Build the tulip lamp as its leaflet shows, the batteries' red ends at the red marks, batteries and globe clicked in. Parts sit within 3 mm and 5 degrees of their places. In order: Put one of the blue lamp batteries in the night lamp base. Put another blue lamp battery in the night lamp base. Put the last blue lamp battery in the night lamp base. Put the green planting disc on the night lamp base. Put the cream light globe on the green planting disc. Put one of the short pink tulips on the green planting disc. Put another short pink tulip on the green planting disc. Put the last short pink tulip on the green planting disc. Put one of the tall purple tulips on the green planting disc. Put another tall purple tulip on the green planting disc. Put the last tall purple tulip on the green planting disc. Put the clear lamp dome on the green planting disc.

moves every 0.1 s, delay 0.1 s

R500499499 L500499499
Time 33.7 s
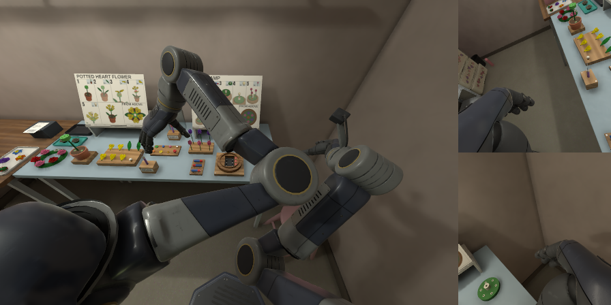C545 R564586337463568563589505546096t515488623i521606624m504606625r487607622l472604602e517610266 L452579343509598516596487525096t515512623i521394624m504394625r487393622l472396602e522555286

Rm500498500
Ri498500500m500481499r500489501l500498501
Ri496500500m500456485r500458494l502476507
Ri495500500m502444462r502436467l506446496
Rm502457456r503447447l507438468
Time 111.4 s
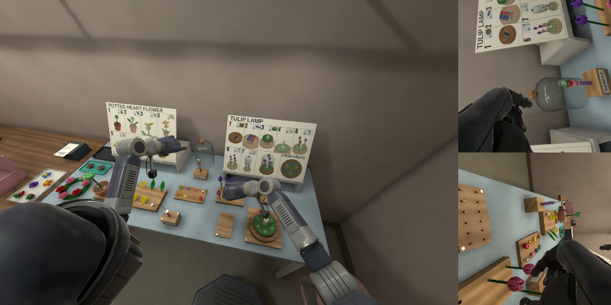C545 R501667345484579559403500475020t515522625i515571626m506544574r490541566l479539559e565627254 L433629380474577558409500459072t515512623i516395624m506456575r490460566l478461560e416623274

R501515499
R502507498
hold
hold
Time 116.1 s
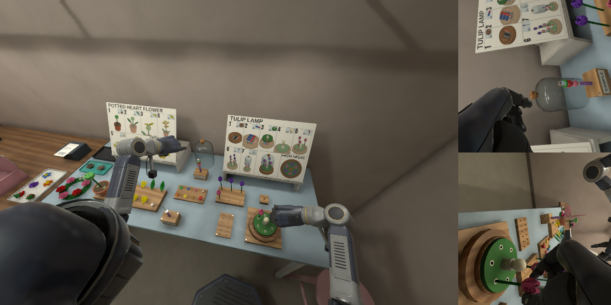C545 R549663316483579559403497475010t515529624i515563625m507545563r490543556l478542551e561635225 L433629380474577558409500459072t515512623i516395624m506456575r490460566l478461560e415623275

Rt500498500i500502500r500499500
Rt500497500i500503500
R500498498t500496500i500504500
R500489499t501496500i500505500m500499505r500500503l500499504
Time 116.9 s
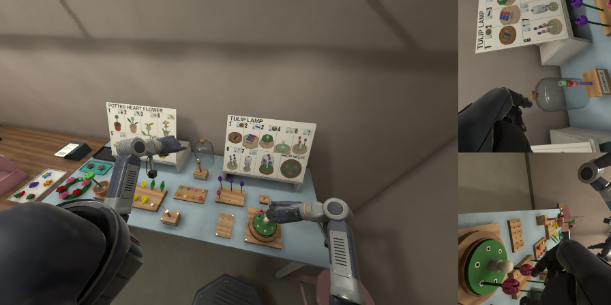C545 R543654319482580558404497473019t515523624i515570625m507544571r490541562l478540556e565635229 L433629380474577558409500459072t515512623i516395624m506456575r490460566l478461560e415623275

R457490522501494500500m500500502r500500502l500500502
R454496524501494500500m500500502r500500502
R452500524501494500500r500500502
R452503523501493500500r500500502l501500501
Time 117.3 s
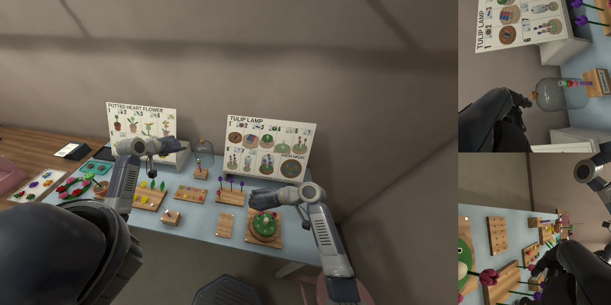C545 R523651329477579556406498465019t515523624i515571625m507543573r490541565l478540558e571631242 L433629380474577558409500459072t515512623i516395624m506456575r490460566l478461560e415623275

R453506524502493500500
R454509524502493500500
R455512523502493500500l500499501
R456516522501494501500
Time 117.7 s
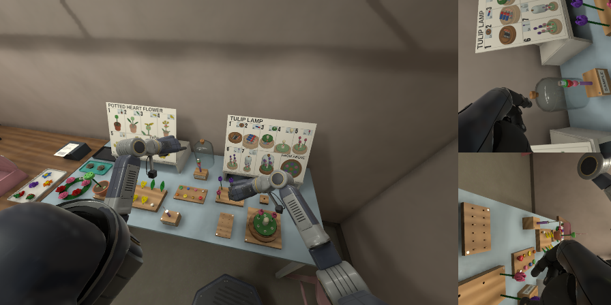C545 R502655341472579555411500455019t515523624i515571625m507544574r490541566l479540559e568624258 L433629380474577558409500459072t515512623i516395624m506456575r490460566l478461560e415623274

R459521520501495501500
R469525516501496500500
R481527510501497500500
R492524504
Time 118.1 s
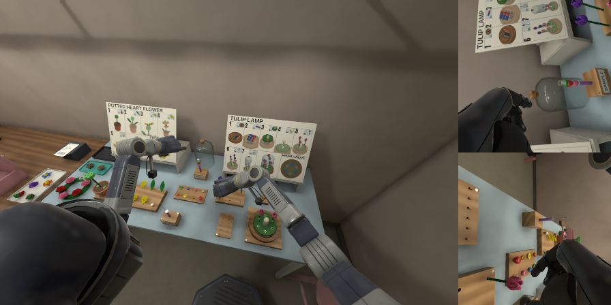C545 R488666348469579553414500449019t515523624i515571625m507544574r490540566l478539560e560618269 L433629380474577558409500459072t515512623i516395624m506456575r490460566l478461560e416623274

R499518500
R501509498
R501503498
hold
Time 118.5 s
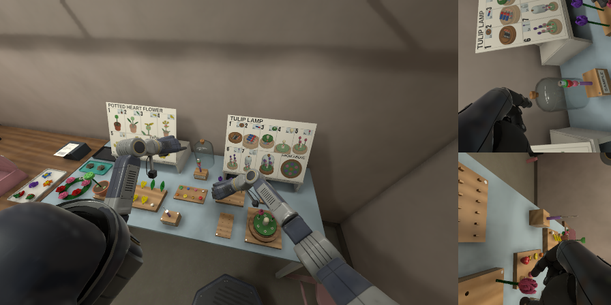C545 R487671348468579553414500449019t515523624i515571625m507544574r490540566l478539560e558618270 L433629380474577558409500459072t515512623i516395624m506456575r490460566l478461560e415623274

hold
R501500499501500500500t500504500i500496500
R502501498t500505500i500495500
R502501498t500505500i500495500
Rt500505500i500495500
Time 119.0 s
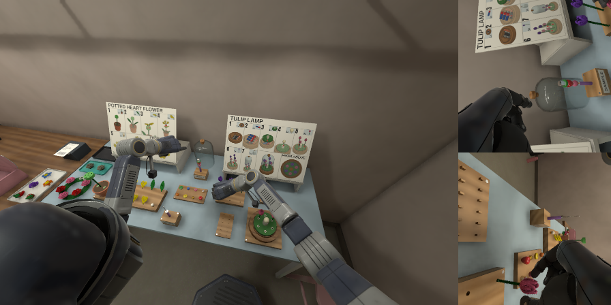C545 R488671348468578554414500449014t515526624i515567626m507544574r490540566l478539560e558619269 L433629380474577558409500459072t515512623i516395624m506456575r490460566l478461560e415623274

Rt500504500i500495500
Rt500504500i500494500
Rt500503499i500496499
Rt500507498i501492497m500500498r500500498l501501498
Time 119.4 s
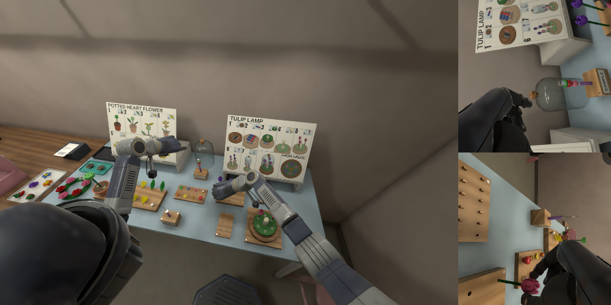C545 R488672348468578554414500449010t515528625i515564626m507544574r490540566l478539560e558619269 L433629380474577558409500459072t515512623i516395624m506456575r490460566l478461560e415623274

R500498499t501512496i502489496m500500497r500500497
R500495499l501500497
R501486498t501513497i502489497m500500497r500500497l501500497
R504478496m500500497r500500497
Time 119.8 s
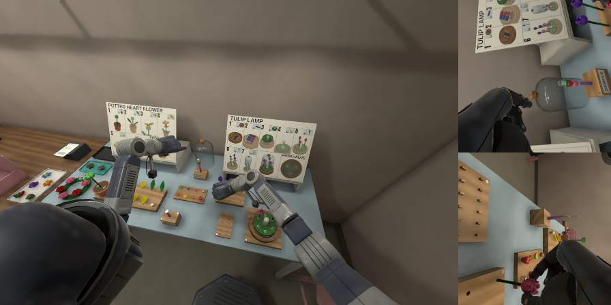C545 R487670348468578554414500449009t515529624i516563625m507544571r490540564l479539557e558619269 L433629380474577558409500459072t515512623i516395624m506456575r490460566l478461560e415623274

R514473488m500500497l500500498
R525471479m500500497r500500497l500500498e524511481
R533474471501500501500e525514473
R537479467m500500497r500501497l500501498
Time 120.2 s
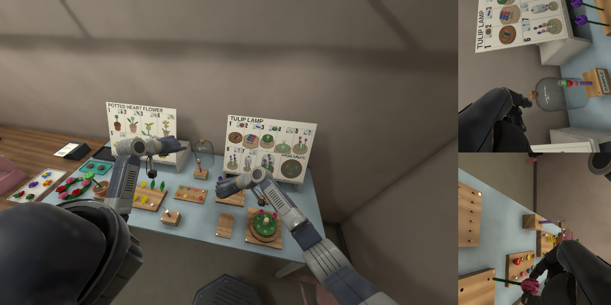C545 R495658342468578554414500449009t515530624i516563625m507544567r490540560l479540554e567623260 L434629380474577558409500459072t515512623i516395624m506456575r490460566l478461560e415623274

R539484466500500501500
R540488466m500500497r500501498l500501498
R541491465500500501500
R541493465t501511497m500501498r500501498
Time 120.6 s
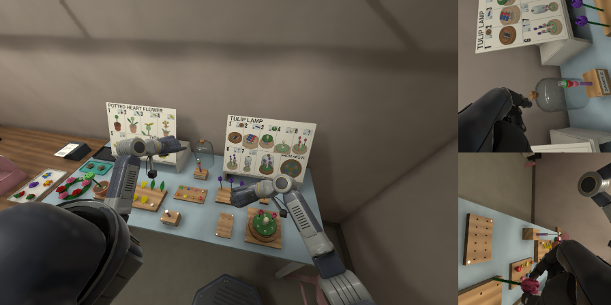C545 R512652328467577555414499449009t515530624i516563625m507544564r490541558l479541552e571630243 L433629380474577558409500459072t515512623i516395624m506456575r490460566l478461560e415623274

R542496464500499500500
R542500464500499500500l500501499
R541506466500500501500
R537511469r499501499
